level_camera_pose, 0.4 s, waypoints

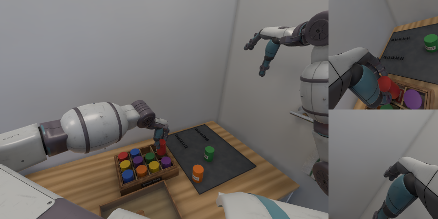R 370 124 644, -7 82 57, -11 -57 81, 119, tips 21 -14 152, 30 130 154, 6 130 155. L -33 508 599, -1 100 0, -38 0 -93, 42, tips 22 -26 153, 34 -87 155, 9 -88 154. Base. Camera 663, -1 48 88, 100 3 0
R593531411493582557489443581119t500500500i500500500m500500500 L492627400499600500462500407042t500500500i500500500m500500500 B500500500

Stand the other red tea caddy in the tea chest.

L492641400499600501462500407041t500501500i500499500m500500499
